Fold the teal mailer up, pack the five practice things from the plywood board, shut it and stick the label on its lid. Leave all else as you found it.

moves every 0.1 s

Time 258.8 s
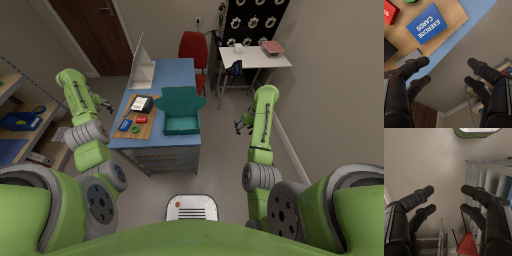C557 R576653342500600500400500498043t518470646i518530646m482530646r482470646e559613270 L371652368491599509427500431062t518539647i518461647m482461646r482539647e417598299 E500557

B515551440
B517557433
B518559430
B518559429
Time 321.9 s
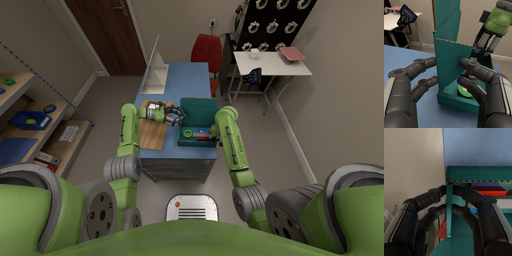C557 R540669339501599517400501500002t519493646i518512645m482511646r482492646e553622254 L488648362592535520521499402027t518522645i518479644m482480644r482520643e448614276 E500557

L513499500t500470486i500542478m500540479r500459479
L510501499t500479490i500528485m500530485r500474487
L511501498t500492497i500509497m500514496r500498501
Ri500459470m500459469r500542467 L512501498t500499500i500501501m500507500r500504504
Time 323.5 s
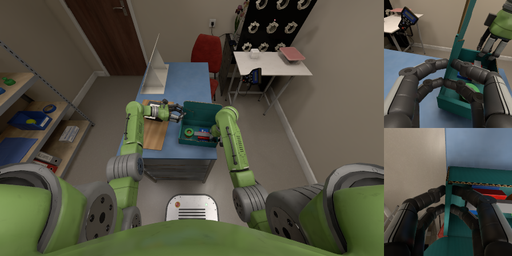C557 R542669339502599517400502501002t519493646i518511645m482508645r482489646e554622254 L493647365591535521522501402000t518511641i518495639m482487640r482500637e450614277 E500557

Lt500501500i500500501m500500501r500501500
Lt500501500i500499500m500499500
Lt500502500i500499499m500499500r500503500
Lt500503500i500499499r500504501
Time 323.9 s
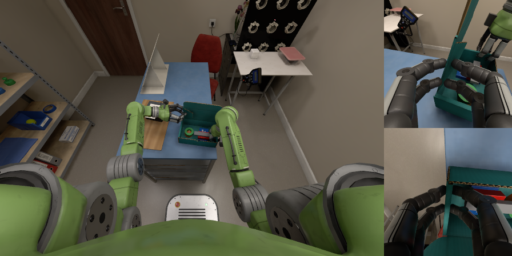C557 R541669339501599517400501501003t519493646i518511645m482508645r482489646e554622254 L493648365592535520522500402006t518512641i518490641m482482640r482501637e450614277 E500557

Lt500507502i500495501m500498502r500508503
Lt501513505i500487504m500492505r500518507
Lt501516505i500482505m500488506r500520507
Lt501516505i500482505m500488507r500517506
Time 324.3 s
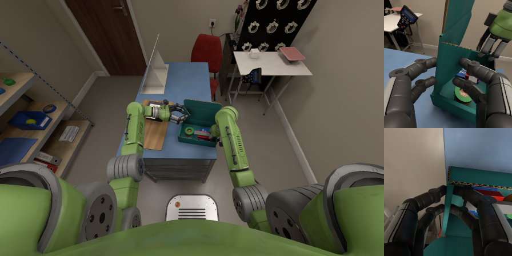C557 R541669339501599517400501501003t519493645i518512645m482507645r482488646e554622254 L494648364591535520522499402037t518527645i518474645m482470644r482519644e450614277 E500557

L503501497t501514503i500485503m500490505r500512504
L495501496t500508502i500490502m500494504r500508502
L486501495t500502500i500493500m500495502r500505501
L479500495t499496499i500505499m500505499r500497500
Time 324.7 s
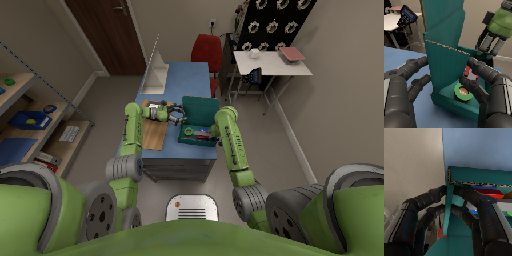C557 R540669340501598517400501501003t519493645i518512645m482508645r482490646e553622254 L490649363592535520522499402060t519537648i518461648m482461649r482528646e449614276 E500557

Ri500457469 L476499495t500491497i500513497m500512496r500493498
L473499496t500491497i500514497m500514496r500488497
L471500496t500491498i500513498m500512497r500487497
L470500496t500492499i500510498m500509498r500488497
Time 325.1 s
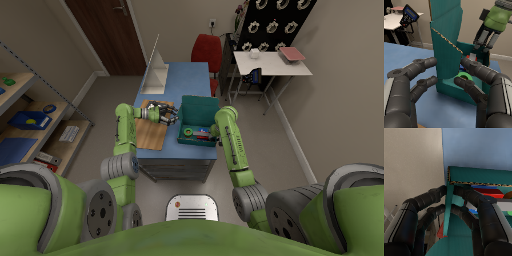C557 R540669340500598517400500500003t519493645i518512645m482508645r482490646e553622254 L479649362592534520522499402035t519527645i518476645m482475645r482516644e446613277 E500557

L470500496t500503502i500495502m500495502r500513503
L480499497r500516503
Rt500530480m500460469 Li500491502
L500499498
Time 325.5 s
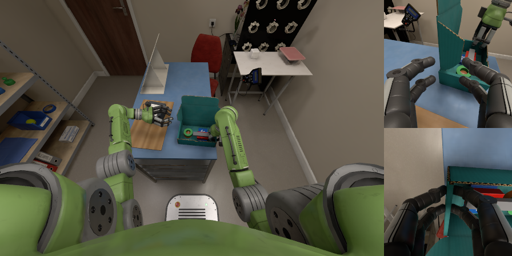C557 R540669339500598517400500500003t519493645i518512645m482509645r482490646e554622254 L472649361592534520521499402044t519530647i518470646m482470647r482529646e443612278 E500557

hold
Re500494500 L502499500500501500500t500502500i500498500m500498500r500502500e499494504
L507500513501505500500
L513500526503510500500
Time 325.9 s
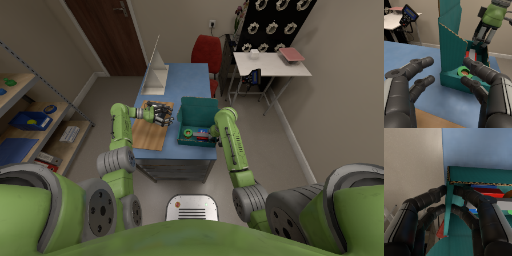C557 R540671340500598517400500500003t519493645i518512645m482509645r482490646e553622254 L474650365593534515517499401048t519532647i518468646m482468647r482531646e442612282 E500557

L520500523502508500500
L525499509
Rm500459468r500543468 L526499495
L526497489t500497500i500502500m500503500r500498500
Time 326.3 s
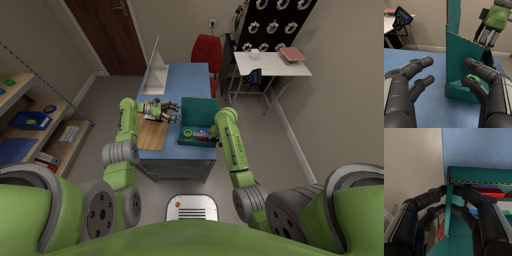C558 R540671339500599517400500499003t519493645i518512645m482509645r482490646e554622253 L483650367593534511512500401048t519532647i518468646m482468647r482531646e444611288 E500557

L525498491501500500500t500496499i500505499m500505499r500496499
L525500495t500489497i500516497m500516496r500485497
L519500499t500479493i500530490m500530489r500471490
L512500500t500475491i500534486m500535485r500465486
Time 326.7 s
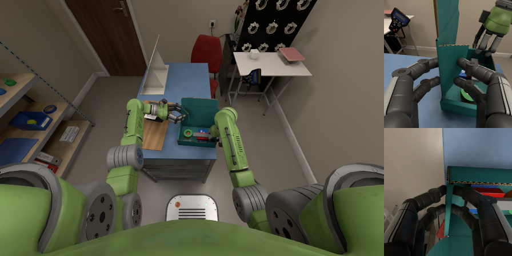C557 R540671339500599517400501499002t519493646i518512645m482509645r482490646e553622254 L492650366593534511511501401014t519518643i518488642m482486642r482511641e448613285 E500557

L509500499t500482493i500522490m500524490r500477490
L508499498t500484495i500514496m500519494r500483494
L509499497t500487496i500511497m500518494r500485494
L510500498t500486495i500513496m500521492r500484493
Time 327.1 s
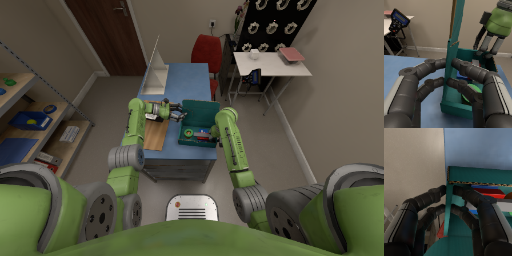C557 R541671339501599517400501500002t519493646i518512645m482508645r482490646e554622253 L494649367593534511511502401002t518511643i518493641m482489642r482504640e449613285 E500557

L510502499t500485492i500518491m500525487r500482489
L508503499499500500500t500484492i500519490m500527486r500481488
L507503499t500484491i500520489m500528485r500480487
L507503499t500483491i500521489m500529485r500479487
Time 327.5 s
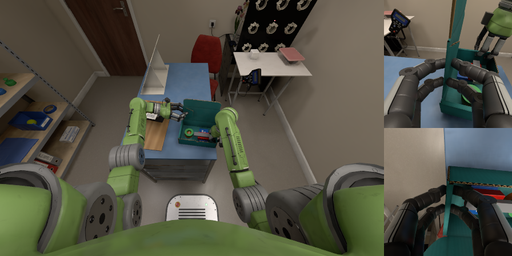C557 R541671339501599517400501501002t519493646i518512645m482508645r482489646e554622254 L495649368593534511511502401001t518510643i518493641m482488642r482504640e449613286 E500557

L507503499t500482490i500522488m500530483r500478485
L507503499i500523487m500531483r500477484
L507503499t500481490m500532482r500476483
L507503499t500481489i500524486m500533481r500475482
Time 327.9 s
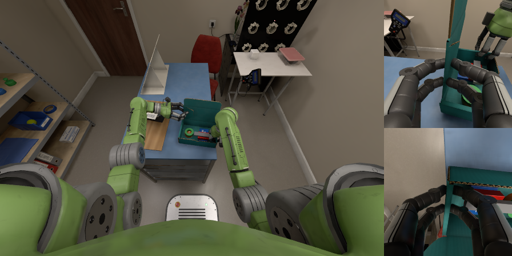C557 R541671339501599517400501501002t519493646i518512645m482507645r482489646e554622254 L496649368593534511511502401001t518510642i518493641m482488642r482504640e449612287 E500557

L506503499t500480489i500525485m500534480r500474481
Lt500479488i500526484m500535479r500473480
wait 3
Lt500488495i500515493m500521491r500483490
Lt500499500i500502500m500503500r500498500
Lt500501500i500499500m500499500r500501500
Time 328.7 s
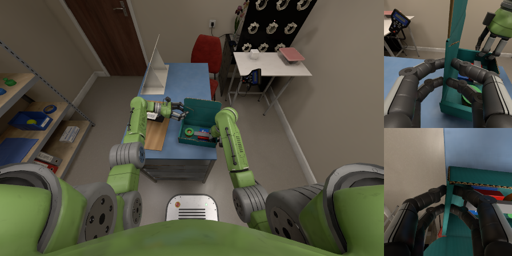C557 R541671339501599517400501501002t519493646i518512645m482507645r482489646e554622254 L496649369593534511511502401003t518511643i518492642m482487643r482504640e449612287 E500557

Lt500501500i500499500m500499500r500502500
Lt500502500i500499499m500500499r500503500
Lt500503500i500499499m500499499r500503500
Lt500512502i500488502m500490502r500515504
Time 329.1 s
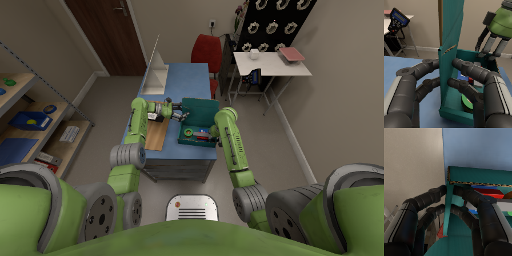C557 R540671339501599517400501500002t519493646i518512645m482508645r482489646e553622253 L497650368593534511511501401009t518514643i518489642m482485643r482507640e450613286 E500557

Lt500516503i500483504m500485503r500522506
Lt500517503i500480504m500487503r500520505
Lt501513503i500490503m500494502r500511503
L497499499t501511501i500496501m500498501r500505501
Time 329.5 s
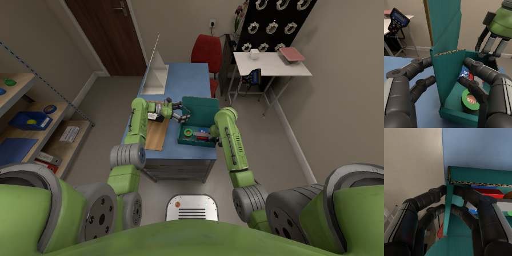C557 R540671339501598517400501500002t519493646i518512645m482508645r482489646e553622254 L497650368593534511511501401047t518533647i518470646m482472646r482528646e450613286 E500557

Re500499501 L490499499502502500500t501507501m500499501r500502501e496504504
Rt499530481i501457468m501460468r501544468e500498501 L483500499503503500500t500505500i500499500m500498500r500503500e493505507
Re500498501 L481500500503503499500t500501500m500498500e491502509
L479499500502503499500t500498500r500502500
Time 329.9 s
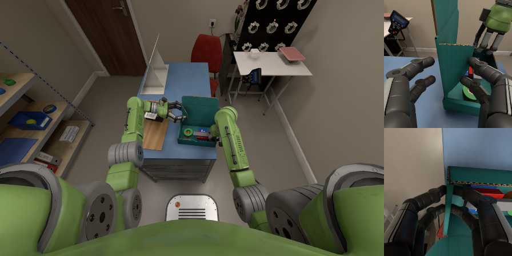C557 R540670339501598517400501500003t519493646i518512645m482508645r482489646e553620254 L490649368594533509508504400054t519540647i518470646m482470646r482530646e447613288 E500557

L474499500t500495500
L471500500t500493499
L470500500t500494499
L475499499
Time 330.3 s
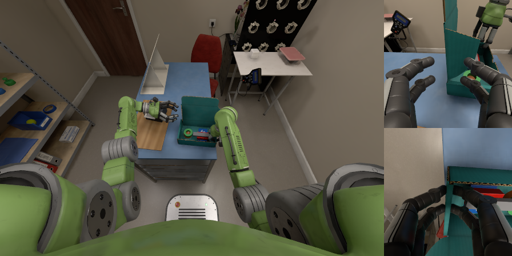C557 R540670339501598517400501500003t519493646i518512645m482508645r482490646e553620253 L479650369594533508507505400047t519532646i518470646m482469646r482531646e442611291 E500557

L487499499
Ri501457468m501459467r501544468
L501499499
hold
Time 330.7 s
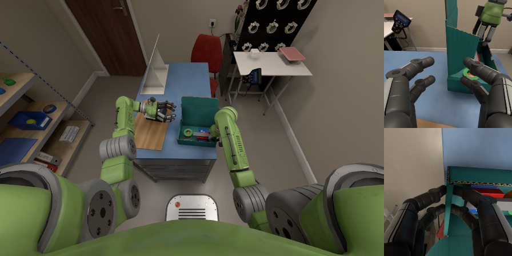C557 R540670339501598517400501500003t519493646i518512645m482508645r482490646e553620253 L477650368594533508507505400046t519532646i518470646m482469646r482531646e440610292 E500557

hold
hold
R500498499
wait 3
Rt499518491i501473486m501474485r501527486
Rt500502499i500497499m500497499r500503499
Rt500499500i500501500m500501500r500499500
R500499498t500499500i500501500r500499500
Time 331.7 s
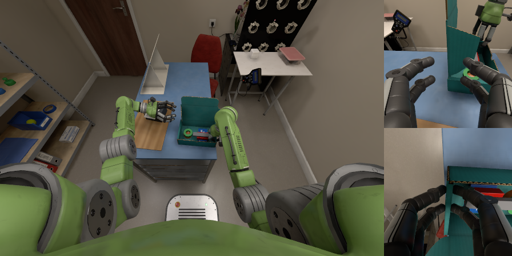C557 R540670339500598517400500500007t519491647i518514646m482511646r482487647e553620253 L477650369594533508507505400046t519532646i518470646m482469646r482531646e441610292 E500557

Rt500499499i500501499m500501499r500499499
Rt500498499i500501499m500501499r500499499
Rt500490500i500508500m500508500r500493500
Rt500487500i500511501m500510501r500489500
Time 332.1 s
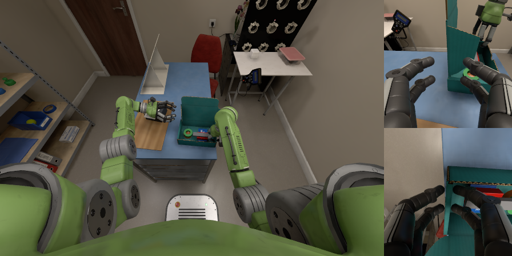C557 R540669339500598517400500499018t519484646i518518646m482515646r482484646e554620253 L477650369594533508507505400046t519532646i518470646m482469646r482531646e441610292 E500557

Rt500491500i500508501r500492500
Rt500496500i500503500r500496500
Ri500499500
hold
R500494499500501500500m500501500 L499499497502502502500t500496500i500505500m500505500r500496500
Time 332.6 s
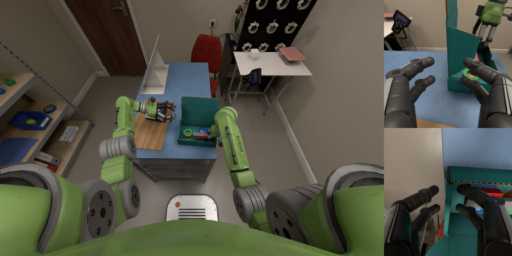C557 R540669339500598517400500499029t519478646i518523646m482521647r482478646e554620253 L477650369594533508506505400046t519532646i518470646m482469646r482531646e441610292 E500557

R500482499500504500500 L497499492506507506500
R500472499500506500500 L496499489509511509500t500496500r500496500
R501468499500506500500 L496499487510513510500t500496500i500503500m500504500r500496500
R504473500499508503500t500494500i500505500m500506500r500495500 L496499487511513511500t500499500i500501500m500500501r500500501
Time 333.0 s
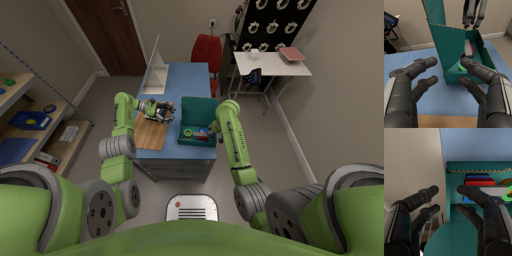C557 R540659339501598518400500507029t519478646i518522646m482522647r482477646e553616254 L475650364590544499490517402035t519526646i518475646m482475646r482526646e441609292 E500557

R511484501495511507500t500489500i500511500m500511500r500489500 L496500487511513511500t500493498i500512497m500511497r500489497
R518492502493513511500r500490500 L497500487510513511500t500500501i500501500m500501500r500499500
R520495503492513512500e503493509 L497500487509513511500t500496499i500507498m500508498r500492498e505505498
R521496503492513512500 L497499488510513510500t500501501i500495501m500496501r500503501
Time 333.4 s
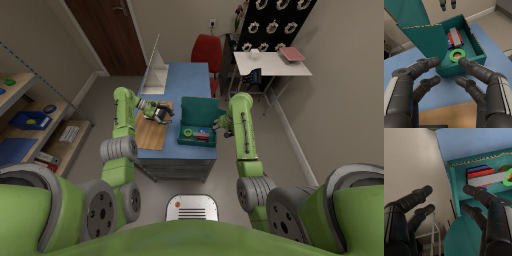C557 R546655340489599509404487526050t519467646i518533646m482532647r482467647e555612259 L473651359581558491470528409027t519523646i518481645m482480645r482520645e443609291 E500557

R520496503492513512500 L496499487510513510500i500496501
R520496503492513513500 L496499487510514511500
R520496502492514513500 L496499486510514511500r500502501
R520496502492514512500 L497500487510513510500
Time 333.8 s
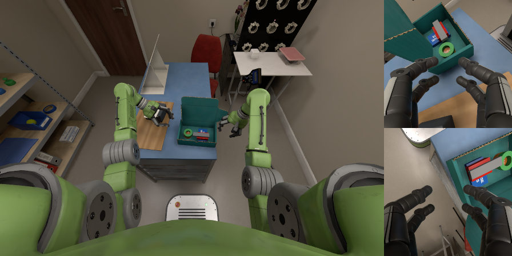C557 R554654342472596501415475546050t519467646i518533646m482533647r482467646e559609265 L471651354569571486449534421032t519524646i518476646m482476646r482524646e445609288 E500557

R520496502492513512500 L499500487510513510500
R519496504492513512500e508495510 L502500487510513511500e510496490
R518496506492513512500e516503519 L505501488510513511500e511494489
R516497508492513512500 L508501488509513510500e511497488
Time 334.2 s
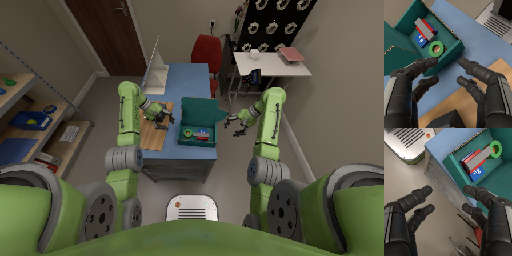C557 R561653344456590496430468564050t519467646i518533646m482533647r482467646e564607272 L471652349554583486431535437032t519524646i518476646m482476646r482524647e449609283 E500557

R515498510492513512500 L509502488509513510500e511503488
R514497512493514512500 L509501489510513510500e512504487
R514498513493514512500 L509503489510513510500e511507486
R514498513493514512500 L510502489510513510500
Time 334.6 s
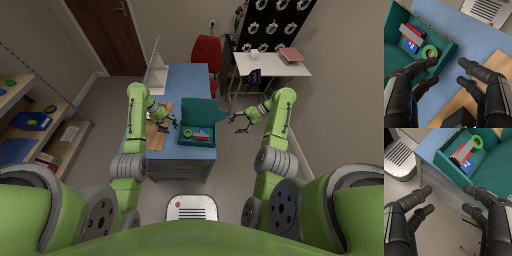C557 R566653349440580496449466579050t519467646i518533646m482533647r482467646e571605280 L475654345540591490416532456032t519524646i518476646m482476646r482524647e454611277 E500557

R513498512492514512500 L510502488510513511500
R511497512492514512500e517500515 L510502489510513511500e506505491
R509498513493514512500 L509503490510513510500
R505498514493513511500 L510503493510513510500
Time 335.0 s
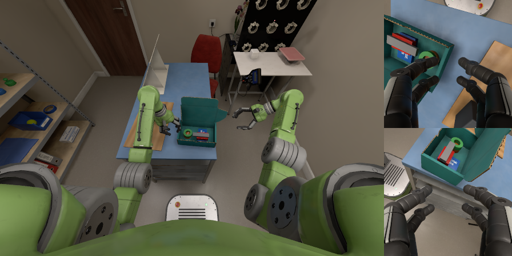C557 R570651355427568501472469591050t519467646i518533646m482533647r482467646e578603286 L478655342524597498406523476032t519524646i518476646m482476646r482524647e458614270 E500557

R501498516493513511500 L510504496510513510500
R497499516493514512500 L511505500510513510500
R496499516493514512500 L511506503510513510500
R495498516493514512500 L511505504510513510500
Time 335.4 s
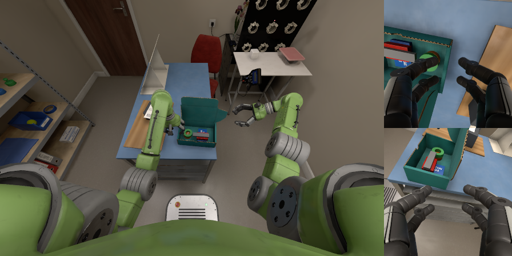C557 R569651363417556508494477597050t519467646i518533646m482533647r482467646e582602291 L482657343510599508401510497032t519524646i518476646m482476646r482524647e461621266 E500557

R495499516492514512500 L511505504510512510500
R495499516492514512500 L508504502509510509500
R495499516493514512500 L504502500
R494498516493514512500 L500500499502502501500
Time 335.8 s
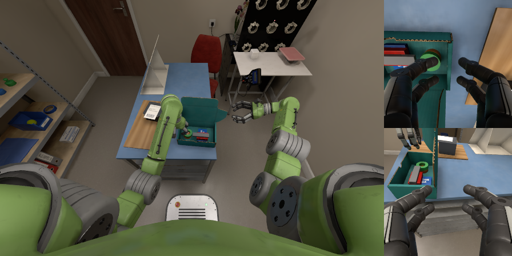C557 R567650370411542519516489598050t519467646i518533646m482533647r482467646e584603293 L485659344501599517400500509032t519524646i518476646m482476646r482524647e463625265 E500557

R494499516493514512500 L499500499
R495498513494512510500
R497499506
hold
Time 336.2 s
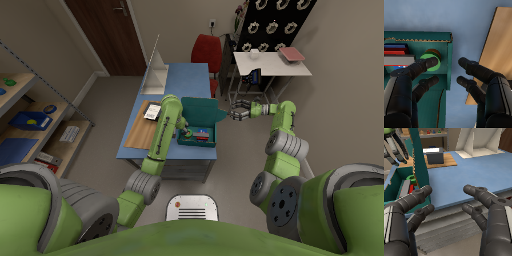C557 R566650375410534528529499596050t519467646i518533646m482533647r482467646e585605294 L485659344501598517400500509032t519524646i518476646m482476646r482524647e463625264 E500557

R499499499
hold
R499499499500500500500
hold
L497501500
hold
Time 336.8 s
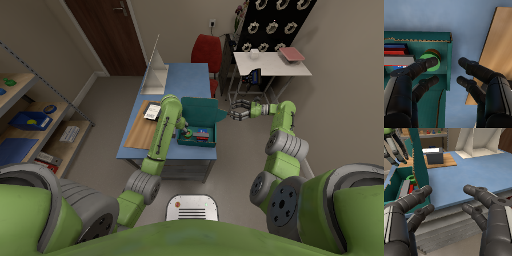C557 R566650375410534528529499596050t519467646i518533646m482533647r482467646e585605294 L485659344501598517400500509032t519524646i518476646m482476646r482524647e463625264 E500557

hold
hold
L499510498
L498521498500499500500
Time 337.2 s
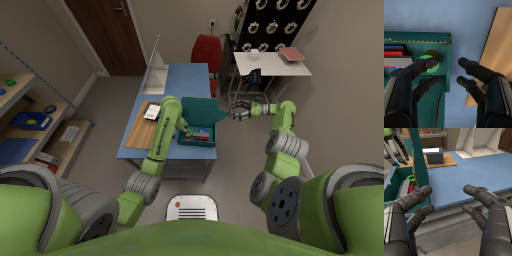C557 R566650375410534528529499596050t519467646i518533646m482533647r482467646e585605294 L485662344501599517400500509032t519524646i518476646m482476646r482524647e463626264 E500557

L497527498
L497525499
L498516499
hold
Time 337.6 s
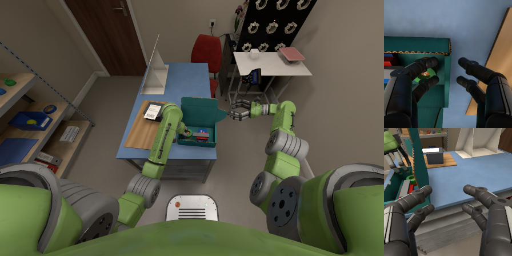C557 R566650375410534528529499596050t519467646i518533646m482533647r482467646e585605294 L484671344501599517400500508032t519524646i518476646m482476646r482524647e462630262 E500557

hold
Lt500498500i500502500m500502500r500497500
Lt500496500i500504500m500504500r500495500
Li500505500r500495500
Lt500496500i500504500m500504500r500495500
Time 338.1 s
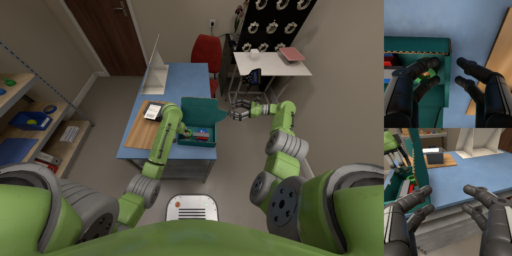C557 R566650375410534528529499596050t519467646i518533646m482533647r482467646e585605294 L484670344501598517400500508026t519521646i518479646m482479646r482520647e462630262 E500557

Lt500496500i500504500m500504500r500495500
Lt500496500i500504500m500504500r500495500
Lt500496500i500504500m500504500r500495500
Lt500496500i500505500m500504500r500495500
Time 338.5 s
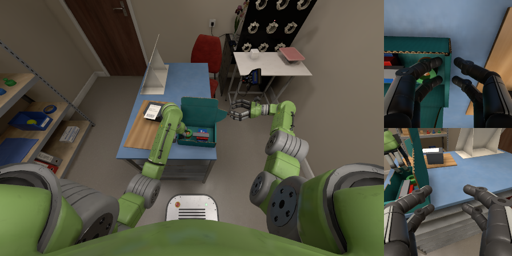C557 R566650375410534528529499596050t519467646i518533646m482533647r482467646e585605294 L484670344501598517400500508016t519516646i518484646m482484646r482515647e462630262 E500557

Lt500496500i500504500m500504500r500495500
Lt500496500i500505500m500504500r500495500
Lt500496500i500505500m500504500r500495500
Lt500496500i500501500m500504500r500499499
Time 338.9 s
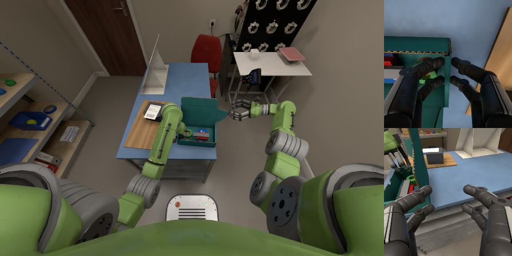C557 R566650375410534528529499596050t519467646i518533646m482533647r482467646e585605294 L484670344501598517400500508007t519511646i518488647m482487647r482511648e462630262 E500557

Lt499500500i500502499m500501500r500497499
Lt499488494i500520490m500518491r500479489
Lt500477486i500536478m500534479r500464477
Lt500469479i500544467m500543467r500455465
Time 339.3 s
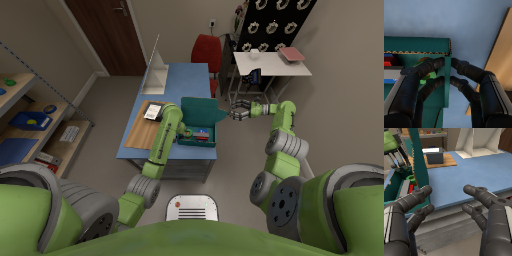C558 R566650375410534528529499596050t519467646i518533646m482533647r482467646e585605294 L484671344501599517400500508003t518509645i518490646m482489646r482509646e462630262 E500557

R497499499 Lm500542469
R488499498e493507496 Lt500471481r500457466
R478498497501500500500e486514491 L499499499r500457467
R472499497e483519489 Le500500502
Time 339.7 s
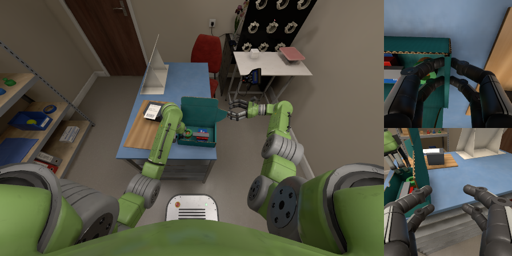C558 R560649375410534528529498596050t519467646i518533646m482533647r482467646e582607292 L484670344501599517400500508003t518508645i518490646m482490645r482508646e462630262 E500557

R474498496501499500500e484518490 Le500498501
R482499488501499500500
R490499480
R491500476
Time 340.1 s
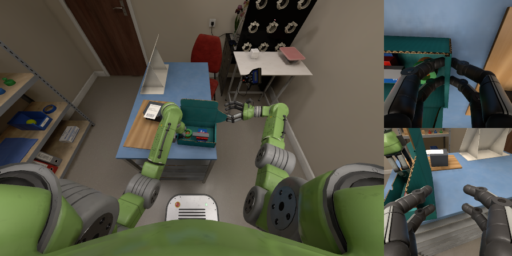C558 R554649369410534528529497596050t519467646i518533646m482533647r482468646e576612285 L484670344501599517400500508002t518509645i518490646m482490645r482508646e462629262 E500557

R488500477
R483500480
R479500484r500498501
R475500489r500498501
